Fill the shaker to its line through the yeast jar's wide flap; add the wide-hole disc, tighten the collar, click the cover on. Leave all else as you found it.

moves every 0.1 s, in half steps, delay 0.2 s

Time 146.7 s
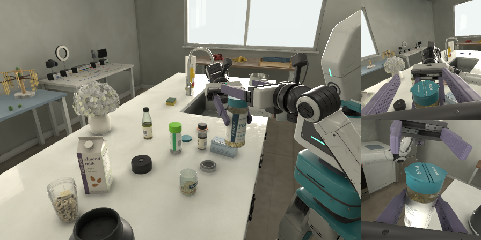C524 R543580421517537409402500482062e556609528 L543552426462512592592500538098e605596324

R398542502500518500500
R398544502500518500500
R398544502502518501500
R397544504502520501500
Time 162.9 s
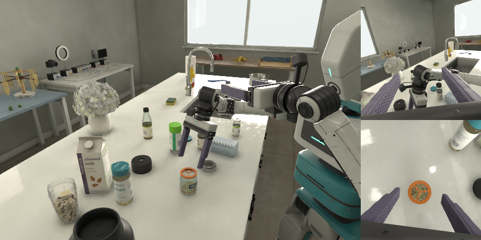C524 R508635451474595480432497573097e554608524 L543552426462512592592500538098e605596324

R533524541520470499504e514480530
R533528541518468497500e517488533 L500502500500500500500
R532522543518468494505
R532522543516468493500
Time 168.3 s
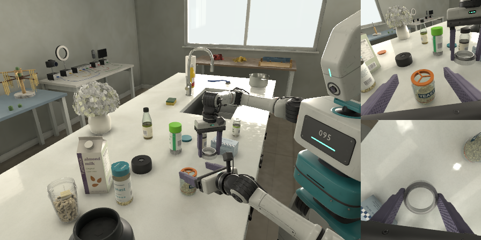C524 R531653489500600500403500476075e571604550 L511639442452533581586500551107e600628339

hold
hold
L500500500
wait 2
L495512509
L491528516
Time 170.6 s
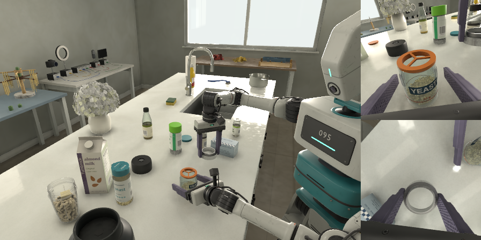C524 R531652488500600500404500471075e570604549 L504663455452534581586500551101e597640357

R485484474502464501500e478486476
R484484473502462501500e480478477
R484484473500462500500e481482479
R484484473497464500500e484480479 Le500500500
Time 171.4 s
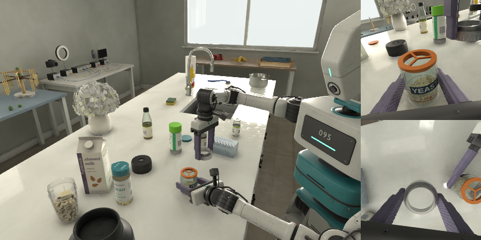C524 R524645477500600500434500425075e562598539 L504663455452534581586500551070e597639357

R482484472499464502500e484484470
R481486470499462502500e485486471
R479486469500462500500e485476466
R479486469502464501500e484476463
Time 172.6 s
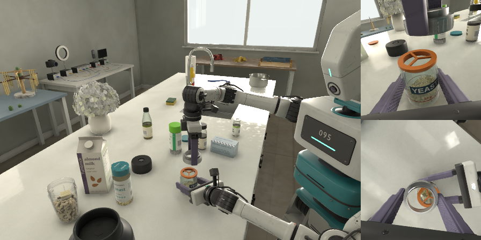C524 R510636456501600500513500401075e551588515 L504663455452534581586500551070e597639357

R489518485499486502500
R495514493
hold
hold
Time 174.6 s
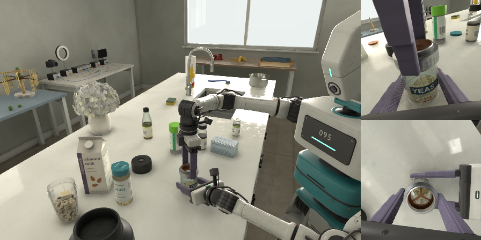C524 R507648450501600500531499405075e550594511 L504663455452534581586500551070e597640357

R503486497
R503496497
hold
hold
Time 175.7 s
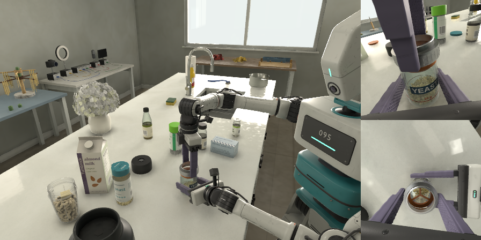C524 R507645450501600500531500405075e550593510 L504663455452534581586500551070e597639357

R500508500500514500500
R500510500500516500500
R500510500500518500500
R500512500500518500500
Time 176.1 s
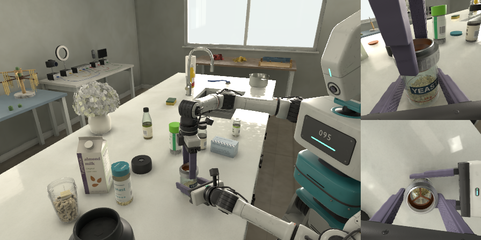C524 R507647450500600500524500403075e549593510 L504663455452534581586500551070e597639357

hold
hold
R502504501501500498500
hold
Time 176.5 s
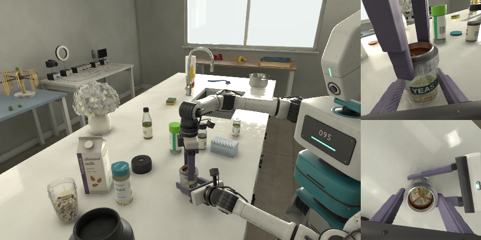C524 R507649450500600500513500401075e549594510 L504663455452534581586500551070e597639357

R502504501501506498500
R500504503500530500500
R499504502498558499500
R499504502500582500500
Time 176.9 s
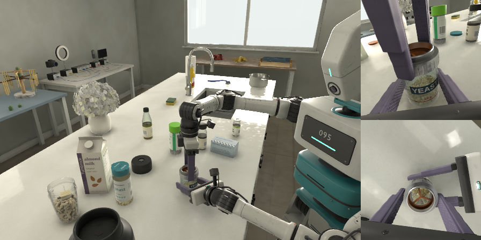C524 R507649450500600501511501401075e549594510 L504663455452534581586500551070e597639357

R500504503500594500500
R500504503500600500500
R499504504500602500500e502492504
R499504504500600500500
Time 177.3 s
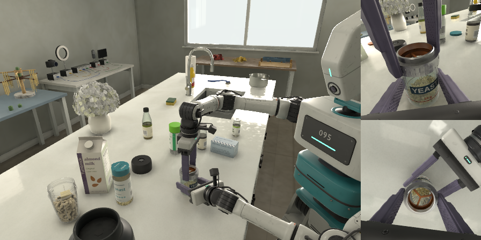C524 R507649449500600500457500410074e549594510 L504663455452534581586500551070e597639357

R500504506500600500500
R500504506501602498500
R502504504503602500500
R502504504503602500500
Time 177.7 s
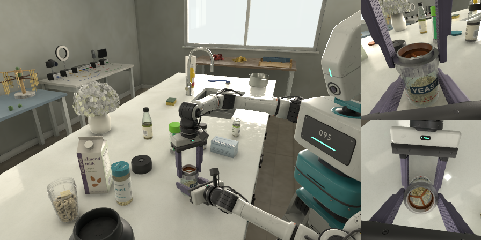C524 R507649449500600500406500465074e550593511 L504662455452534581586501550070e597639357

R502504504502602501500
R503504505502600501500
R503504505501600498500
R503504503501602498500 L497500497
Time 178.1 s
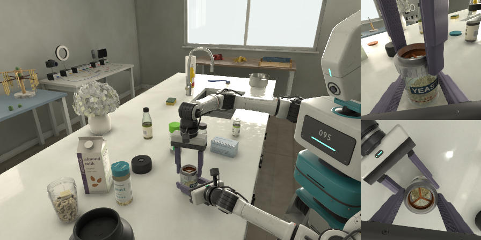C524 R507649450500600500408500540074e550593511 L504662455452534581586501550070e597640357

R503504503503602500500
R504504501503600500500
R504504501501600498500
R504504501501600498500
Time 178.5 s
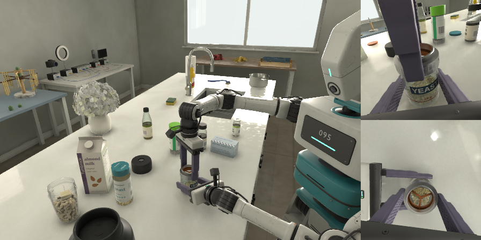C524 R507649450500600500461500592074e550593511 L504662455452534581586501550070e597640357

R504504501501600498500
R504504501501602498500
R504504501501602498500
R504504498500600497500e502496501
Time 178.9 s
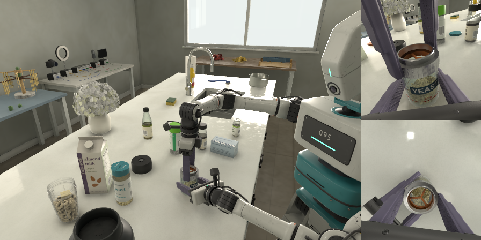C524 R507649450499600500536500593074e550593511 L504662455452534581586500550070e597640357

R504504498500600497500
R504504498501600498500
R503504497501598498500
R501504498500588497500
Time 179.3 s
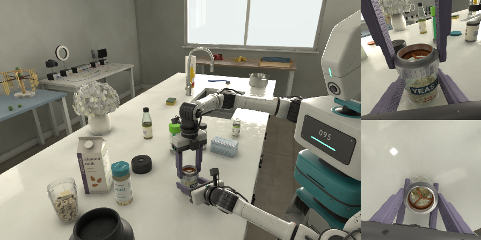C524 R507650450499600500591500543074e550593511 L504662455453534581586500550070e597639357

R501504498498572499500
R501504498498542499500
hold
hold
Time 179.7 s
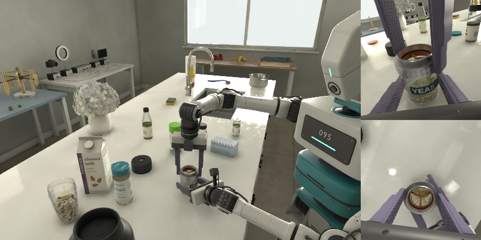C524 R507650450499600500598501479074e550592511 L504663455452534581586500551070e597639357

R501504498501502498517
hold
hold
hold
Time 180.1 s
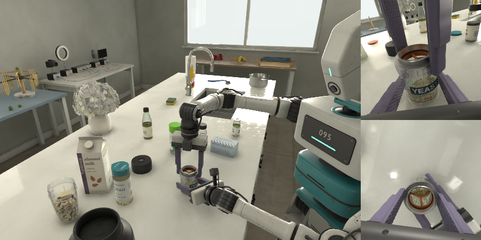C524 R507650450499600501596501472074e550592511 L504663455452534581586500551070e597639357

hold
hold
R500498500498494499500
R500500500498470499500
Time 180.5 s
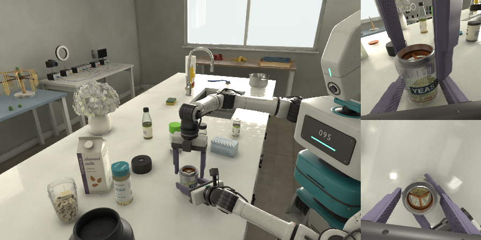C524 R507650450500600501596500472091e550593510 L504663455452534581586500551070e597639357

R502500501500440500500
R502500501500418500500
R500500500500406500500
R500500500500400500500
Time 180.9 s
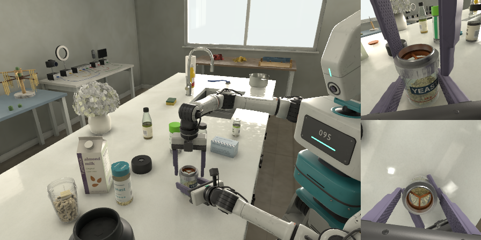C524 R508650450500600500600500496092e550593511 L504663455452534581586500551070e597639357

R500500500500398500500
R502500501500398500500
R502500501500398500500
R500500500500398500500
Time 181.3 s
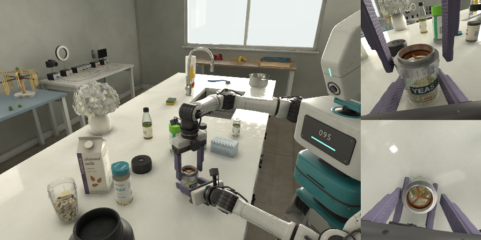C524 R508650450500600501576499565092e550593511 L504663455452534581586500551070e597639357

R500500500500400500500
R500500500500400500500e500496500
R499500502498398499500
R499498502498398499500
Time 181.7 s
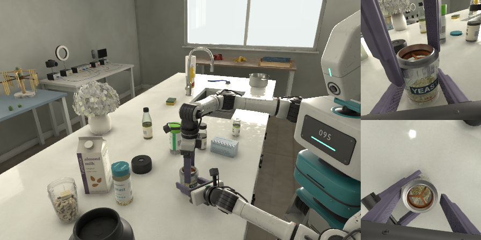C524 R508650450500600501509499600092e550594511 L504663455452534581586500551070e597639357

R499500502500400500500
R500500500500400500500
R500500500500398500500
R500500500500398500500
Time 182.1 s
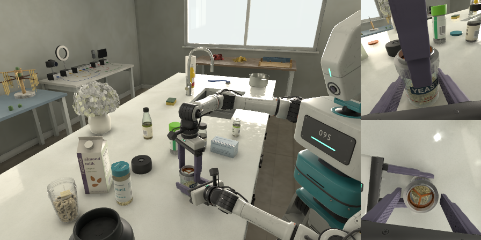C524 R507650450500600500437500577092e550594511 L504663455452534581586500551070e597639357

R500500500500398500500
R500500500500398500500
R500500500500398500500
R500500500500400500500
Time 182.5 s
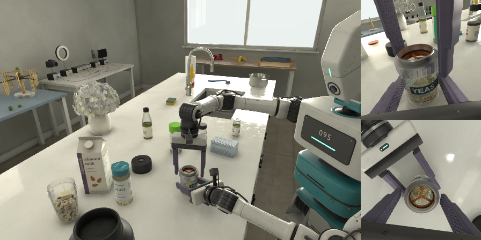C524 R507650450500600500401500510092e550594511 L504663455452534581586500551070e597639357

R500500500501400498500
R498500499501398498500
R498500499500398500500
R500500500500398500500
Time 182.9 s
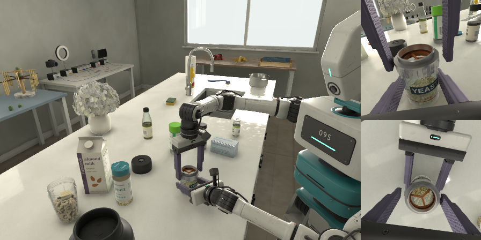C524 R507650450500600501422501438092e549595511 L504663455452534581586500551070e597639357

R500500500500402500500
R501500498500412500500
R501500498500428500500e500494500
R500500500500458500500
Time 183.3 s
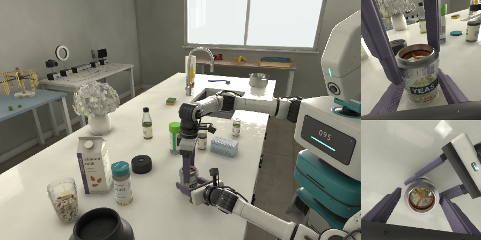C524 R507650450500600501487501401092e549595511 L504663455452534581586500551070e597639357

hold
hold
R500500500501500498474
hold
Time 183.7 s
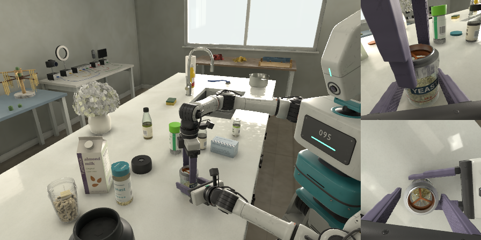C524 R507650450500600500522500402091e550594511 L504663455452534581586500551070e597639357

hold
hold
hold
hold
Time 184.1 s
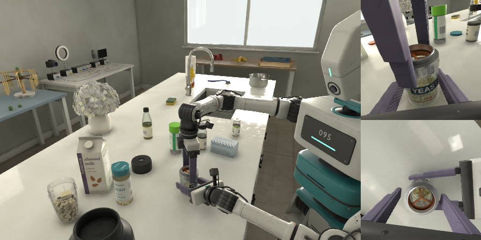C524 R507650450501600501522501402088e549594510 L504663455452534581586500551070e597639357

R500500500500506500500
R500500500500530500500
R500500500499558502500
R499500502499582502500
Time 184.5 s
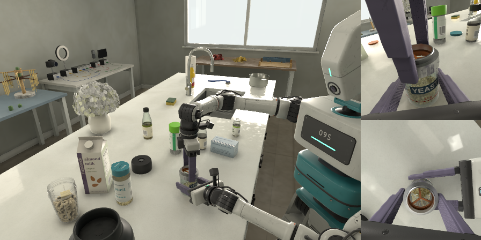C524 R507650450500600501520501402075e549594510 L504663455452534581586500551070e597639357

R499500502500596500500
R500500503500600500500
R500500503502600501500
R500500503502600501500
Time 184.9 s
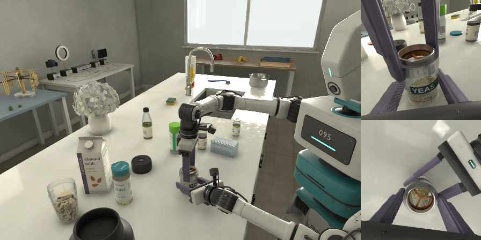C524 R507650450501600500464501407075e549595510 L504663455452534581586500551070e597639357

R500500503502602501500
R500500503502602501500
R500500503502600501500
R502500504502600501500e502492504
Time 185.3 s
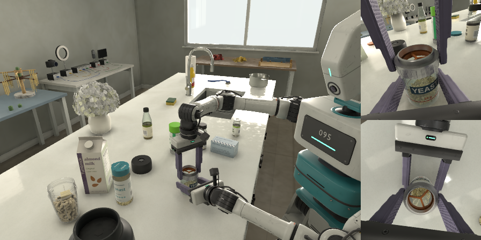C524 R507650450501600500409501458075e549595511 L504662456452534581586500550070e597639357

R503500503502602501500
R503500503503602500500
R503500503503600500500
R503500503501600498500
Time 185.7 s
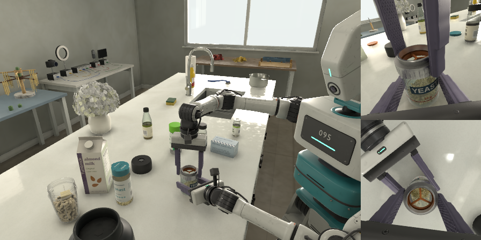C524 R507651450500600500406500533075e550594511 L504662456453533581587501550070e597640357

R503500503501602498500
R504500501501602498500
R504500501501600498500
R504500501501600498500
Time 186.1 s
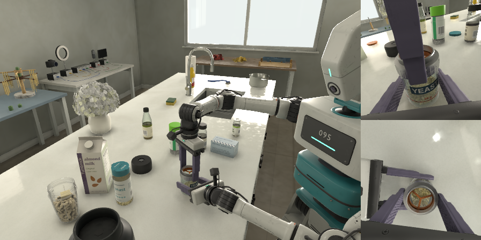C524 R507651450500600500455500590075e550594511 L504662456453534581587500550070e597640357

R504500501501600498500
R506500500501600498500
R504500498501602498500
R504500498500602497500e500494497
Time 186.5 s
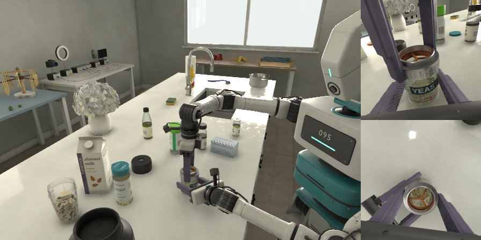C524 R507651450499600500530500595075e550594511 L504662456453534581586500550070e597640357

R504500498500598497500
R504500498500586497500
R502500501501576498500
R500500500501548498500
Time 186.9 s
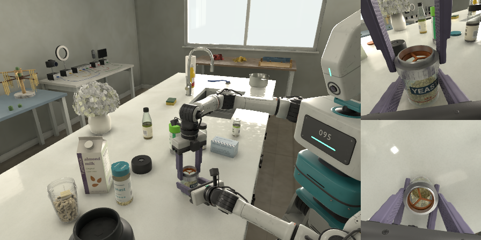C524 R507651450499600500587501549075e550593511 L504662455454534582587500549071e597639357

R500500500500520500500
R499500502
hold
hold
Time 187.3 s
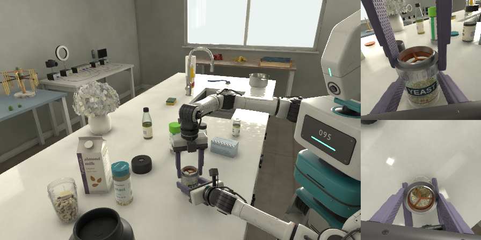C524 R508651449500600500598499519075e550593511 L504662455455534583588500548070e597640358

hold
R500500500500506500531
hold
hold
R500500500
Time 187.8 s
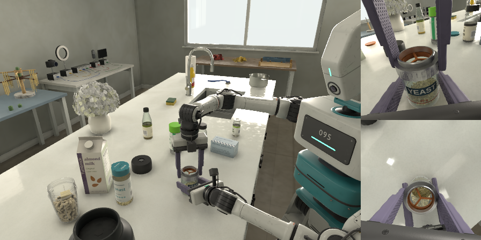C524 R508651450500600500598500518074e550593511 L504662456455534582588500548070e597640358

hold
hold
R502492501 L502502501498500499536
R504476501
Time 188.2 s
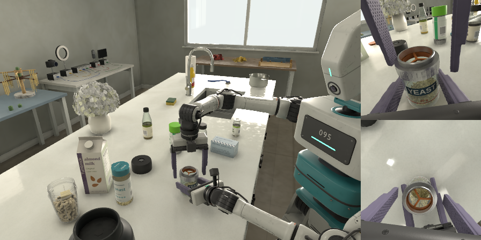C524 R508651450500600500599500516105e550593511 L504662455452533581586500551070e597639357

R507456501
R509438502
R509436502
R506450502 L500498500
